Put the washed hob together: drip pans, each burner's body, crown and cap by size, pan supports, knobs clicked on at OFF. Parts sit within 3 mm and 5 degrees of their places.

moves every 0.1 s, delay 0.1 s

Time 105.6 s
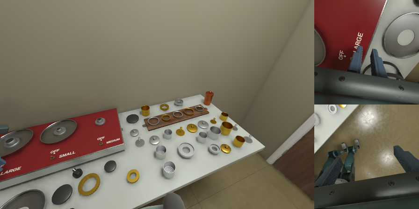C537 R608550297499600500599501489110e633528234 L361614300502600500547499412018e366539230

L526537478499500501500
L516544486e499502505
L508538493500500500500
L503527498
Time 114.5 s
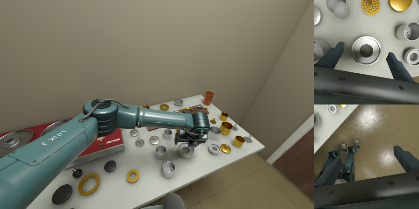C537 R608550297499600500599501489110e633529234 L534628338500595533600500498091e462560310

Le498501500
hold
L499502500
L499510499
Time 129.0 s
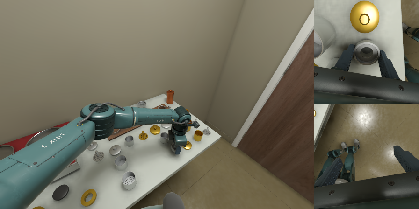C537 R608550297499600500599501489110e633528234 L523640340500600499509499400050e458563311

hold
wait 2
L500492500
L500482500
L499468500
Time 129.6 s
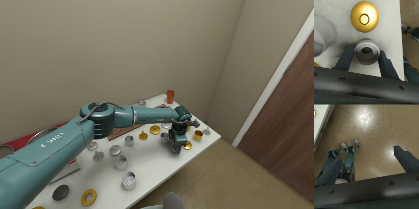C537 R608550297499600500599501489110e633528234 L523637340500600499508499400050e457561311

L496458500
L483454498
L468458496
L451472494
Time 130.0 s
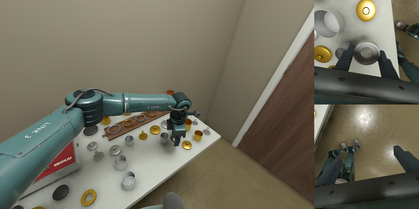C537 R608550297499600500599501489110e632528234 L518621339500600499508499400050e451553314

L440487492
L434497491
L433500491
L432500491
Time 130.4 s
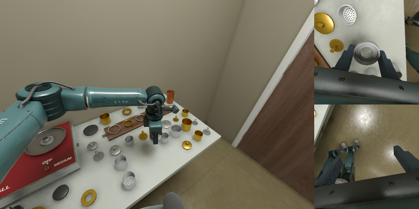C537 R608550297499600500599501489110e633528234 L493615336500600499508499400050e427548313

L432500491
L433500491
L433501490
L433500491
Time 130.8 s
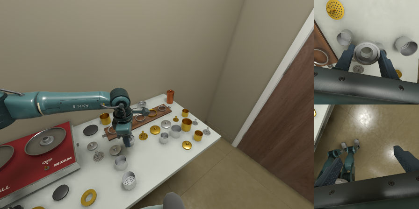C537 R608550297499600500599501489110e633528234 L465614332500600499508499400050e401547302

L434500491e455493458
L434500491
L434499491
L434499491
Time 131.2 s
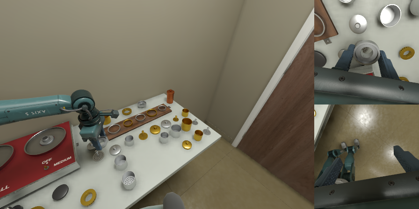C537 R608549297499600500599501489110e633528235 L432614327500600500508500400050e377544279

L434500491
L434500491
L434499492
L434499492
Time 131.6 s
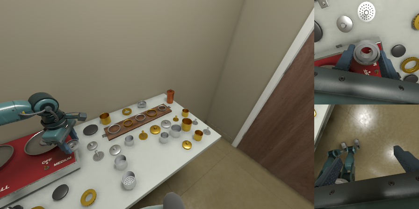C537 R608549297499600500599501489110e633528235 L404613323501600499508499400050e369544260

L434499491
L434500491
L434499492500500500500
L434499492
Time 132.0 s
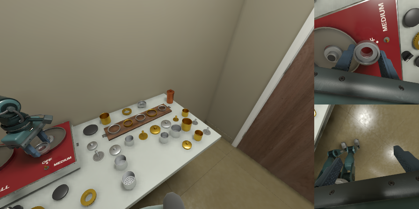C537 R608549297499600500599501489110e633528235 L379613320501600499509499400050e366543250

L434499491
L434499491
L434499492
L435501492
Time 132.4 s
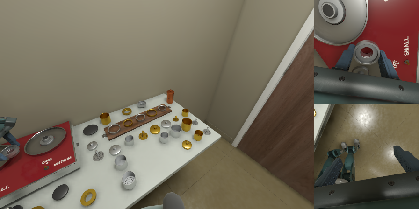C537 R608549297499600500599501489110e633528235 L347613316501600500509500400050e366543245

L440502492
L453505494
L469509497
L485507499
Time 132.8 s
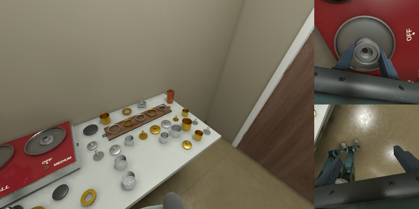C537 R608549297499600500599501489110e633528235 L328614313501600500509500400050e366544250

hold
hold
hold
hold
hold
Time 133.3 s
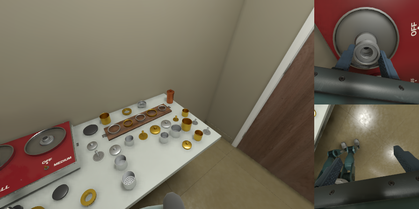C537 R608549297499600500599501489110e633528235 L325616313501600500509500400050e367544253

hold
L501501501
hold
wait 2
L499504500
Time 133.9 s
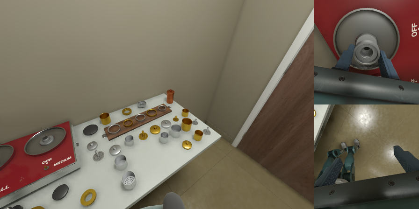C537 R608549297499600500599501489110e633528235 L326616313501600500509500400050e367544253

L499509501
L500510501
L500509500
L500508500
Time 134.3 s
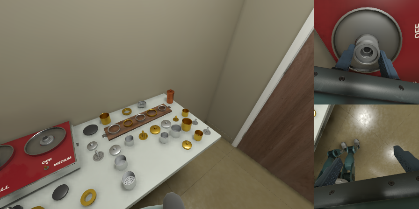C537 R608549297499600500599501489110e633528235 L325620313501600500509500400050e367545255

L500507500
L500505500
hold
hold
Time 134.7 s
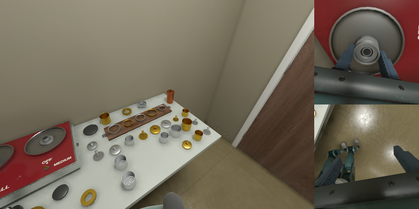C537 R608549297499600500599501489110e633528235 L325622313501600500509500400050e367546255

hold
hold
L500500500500500500510
L500500500500500500509
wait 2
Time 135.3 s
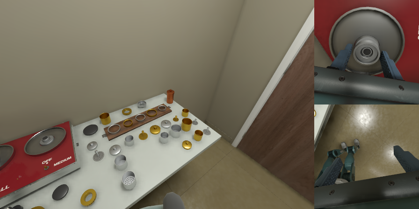C537 R608549297499600500599501489110e633528235 L325622313500600500509500400059e368545255

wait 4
L499499500
hold
hold
hold
L500491500
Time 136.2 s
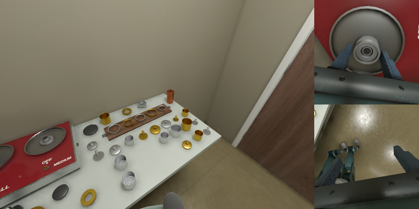C537 R608549297499600500599501489110e633528235 L325621313501600500509500400059e368546255

L502481501500499500519
L510477507502493501500
L521480516504487501500
L536486527505480501500
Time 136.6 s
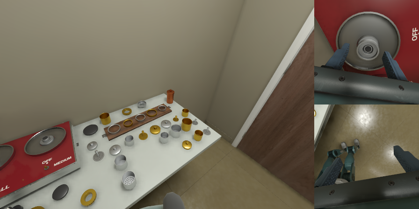C537 R608549297499600500599501489110e633528235 L330613316499600503518503402078e367544251

L547492536506474501500
L552497540507472501500
L553500540508472500500
L554502540509472499500
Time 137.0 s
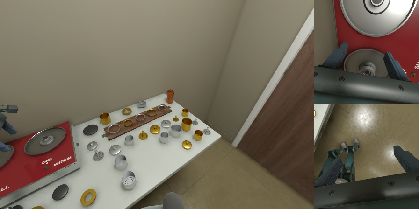C537 R608549297499600500599501489110e633528235 L350611332495599511554512417078e367544254

L554503540509472498500
L553503540509472497500
L553502540509472497500
L553502539509472496500e513502534
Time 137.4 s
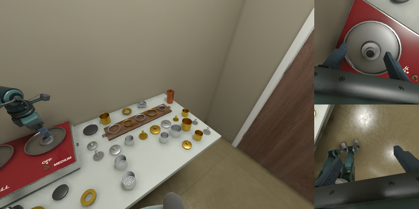C537 R608549297499600500599501489110e633528235 L370612347492598520580519443078e369545262

L553503540510472495500
L553502540511473495500
L553503539510473494500
L552503539510473493500
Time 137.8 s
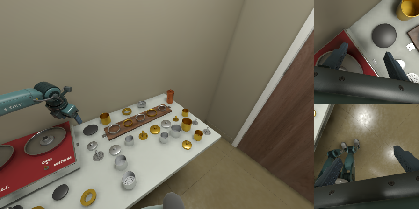C537 R608549297499600500599501489110e633528235 L396614367487594531598517487078e379548281

L552504539511473493500
L552504539511474493500
L550504537511476493500
L540506529509481493500
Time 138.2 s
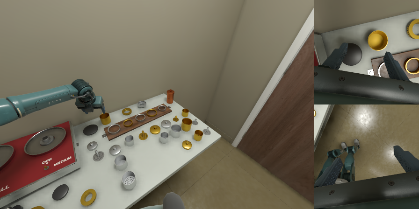C537 R608549297499600500599501489110e633528235 L418615383483590539596506526078e394552296

L527507520507486495500
L513505511504492497500
hold
hold
